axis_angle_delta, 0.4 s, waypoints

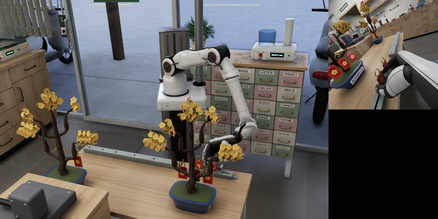R 617 190 48, 81 -28 -52, -32 -95 1, 27, tips 22 32 177, 22 100 178, 9 62 105, -14 57 93, -31 56 84. Base. Camera 2030 72 1033, -90 -7 -43, -5 100 -6

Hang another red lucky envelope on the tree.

position: -0.1 0.0 0.2; rotation: 0.77 0.28 0.57 0.1; gripper: 2.0; thumb: 0.0 0.6 0.0; index: 0.0 -0.5 0.0; middle: 0.0 0.0 0.0; ring: 0.0 0.0 0.0; little: 0.0 0.0 0.0
base: 0.0 0.0 0.0
